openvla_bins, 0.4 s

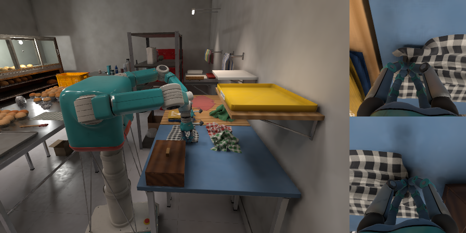R 80 144 1084, 11 93 36, -77 30 -56, 1, tips 0 -7 123, 10 0 123, 0 8 123, -7 0 120. L 104 66 1277, 11 92 37, 63 23 -75, 2, tips 0 7 123, 7 0 122, 0 -8 123, -8 0 123. Base. Camera 567, -2 -93 -38

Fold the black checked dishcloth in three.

115 128 129 129 126 132 0 128 128 128 128 128 128 128 128 128 128 128 128 115 128 129 128 127 132 0 128 128 128 128 128 128 128 128 128 128 128 128 128 128 128
